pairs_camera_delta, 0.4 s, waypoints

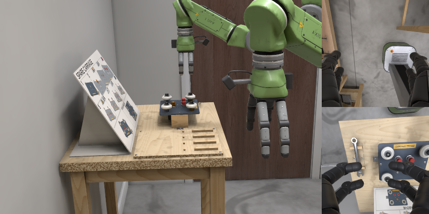R 98 -129 1598, 4 95 30, -5 30 -95, 44, tips 18 -30 130, 18 30 131, -18 30 131, -18 -30 130. L 219 63 858, 5 95 30, 1 -30 95, 126, tips 18 74 147, 18 -74 147, -18 -74 147, -18 74 147. Base. Camera 1336, -5 -95 -30

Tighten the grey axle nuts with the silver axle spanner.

R: position x=+0 y=-3 z=-2 rotation rx=-0.3 ry=+0.1 rz=-0.4 grip=+1 thumb thumb_x=+0 thumb_y=+0 thumb_z=+0 index index_x=+0 index_y=+0 index_z=+0 middle middle_x=+0 middle_y=+0 middle_z=+0 ring ring_x=+0 ring_y=+0 ring_z=+0 | L: position x=+0 y=+0 z=+0 rotation rx=+0.0 ry=+0.0 rz=+0.1 | base forward=+0 left=+0 turn_left=+0.0
